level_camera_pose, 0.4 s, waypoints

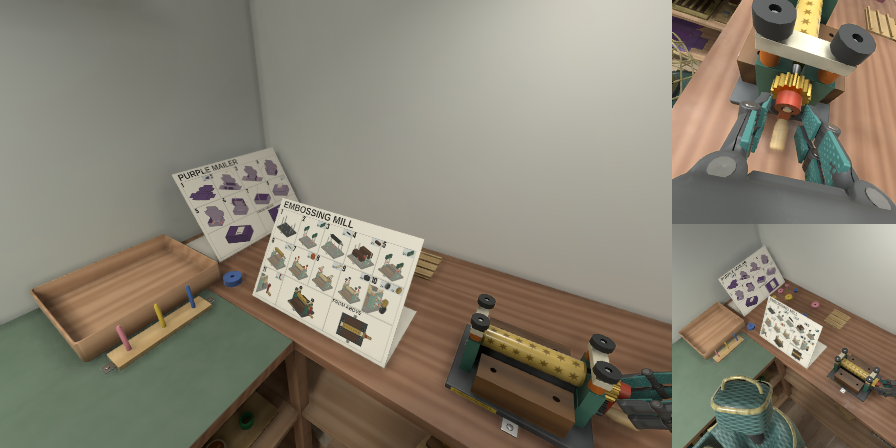R 520 508 300, -58 72 38, 56 2 83, 42. Base. Camera 594, 0 47 88, 100 0 0
R630627325442572538556502583042 B500500500

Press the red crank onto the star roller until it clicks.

R633624323442572538556502583060
